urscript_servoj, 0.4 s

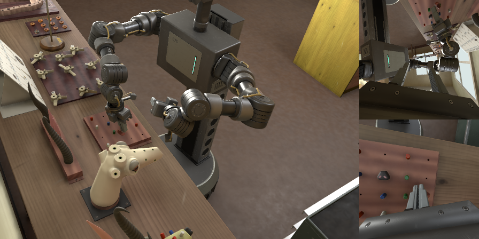R joints 100 -4 -101 73 -73 26 162, 509 58 70, -19 18 -97, -13 97 21, 3. L joints 117 49 -101 84 -65 81 17, 484 237 338, -40 -82 -40, 77 -54 33, 51. Torso joints 648. Base. Camera 1165 901 1162, -56 -46 -68, -72 68 13
servoj([1.7462, -0.0716, -1.7687, 1.2765, -1.2691, 0.4522, 2.8190]) # right
rq_move(249) # right
servoj([2.0361, 0.8470, -1.7701, 1.4636, -1.1349, 1.4114, 0.2920]) # left
rq_move(136) # left
set_torso([0.648])
set_base([0.000, 0.000, 0.0000])

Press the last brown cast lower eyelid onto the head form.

servoj([1.7558, -0.0520, -1.7539, 1.3080, -1.2610, 0.4363, 2.8145]) # right
rq_move(255) # right
servoj([2.0354, 0.8473, -1.7681, 1.4646, -1.1351, 1.4102, 0.2933]) # left
set_base([0.000, 0.000, -0.0002])
